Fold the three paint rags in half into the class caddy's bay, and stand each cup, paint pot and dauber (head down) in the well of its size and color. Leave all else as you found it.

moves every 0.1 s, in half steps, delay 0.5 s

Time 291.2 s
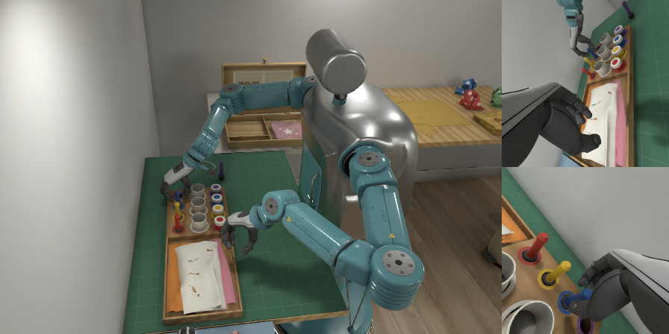C536 R444713500498600504405499468030t516524624i522568625m504569625e489657576 L499692426490598486581500441030t515476624i521431625m504431625e572642365

R508446512
R515446524500502500500
R527462541500504500500
R538486555499506498500
R541500563499506498500
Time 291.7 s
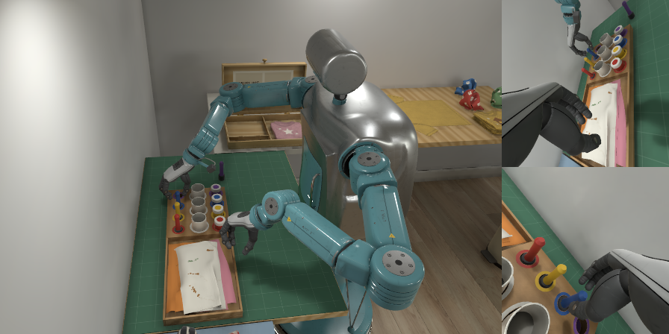C536 R444709500498600504405499468033t516523624i522571625m504570625e488654577 L499692426490598486581500441030t515476624i521431625m504431625e572642365

R542502565499506498500
R543502562499506498500
R543504562499506498500e533494560
R543504562499506498500e538492560
R541502563499506498500e541494558
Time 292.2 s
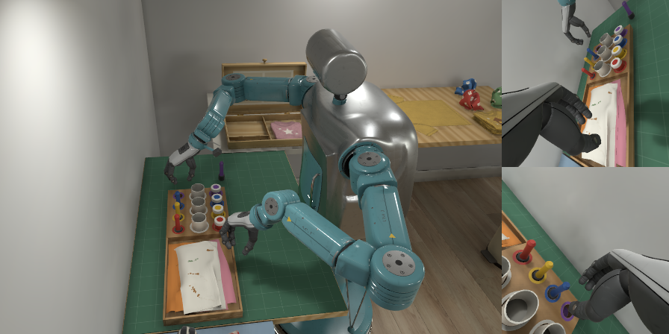C536 R450699508498600503404499470033t516523624i522571625m504571625e490649586 L499692426490598486581500441030t515476624i521431625m504431625e572642365

R542502565499506498500e546494558
R541504563499506498500
R543504562499506498500
R543504562499506498500
R543506562499506498500
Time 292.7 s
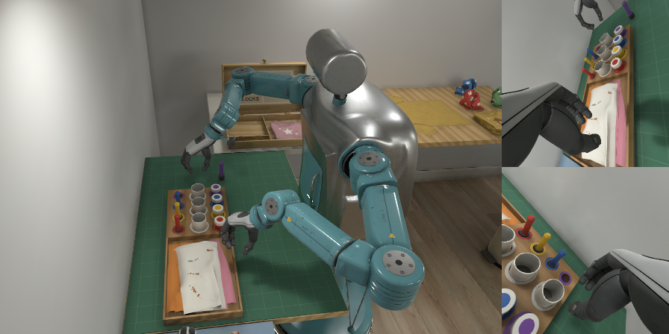C536 R461699524499600502403499476033t516523624i522571625m504571625e499649602 L499692426490598486581500441030t515476624i521431625m504431625e572642365

R539512559499506498500
R528530544499506498500
R518544525
R508550512
R502546504
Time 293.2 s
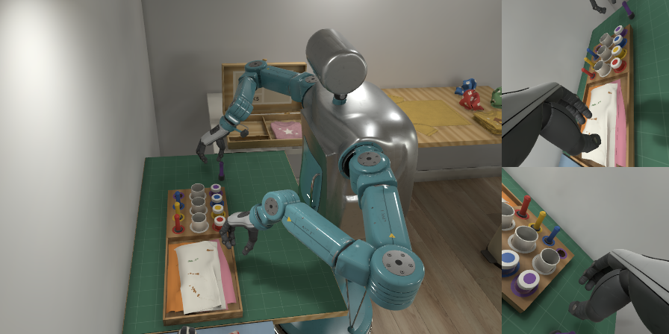C536 R472700541500600501402500481033t516523624i522571625m504571625e513647617 L499692426490598486581500441030t515476624i521431625m504431625e572642365

R500540500
R500534500
R500524500
R500516500
R500510500
